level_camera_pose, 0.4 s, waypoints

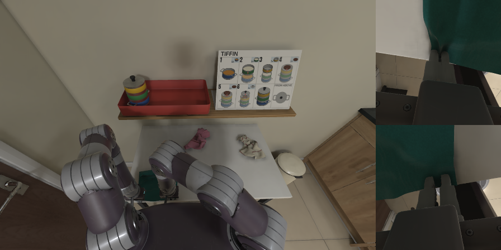R -94 865 225, 0 100 0, 100 0 1, 10. L -269 870 215, 1 100 -1, 100 -1 2, 2. Base. Head 0 48. Camera 884, 0 74 67, 100 0 0
R477716306500600500600500501010 L433717304501600499600499502002 B500500500 E500500

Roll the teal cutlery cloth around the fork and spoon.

R478712307499600500600501501034 L433718304501600499600500502000
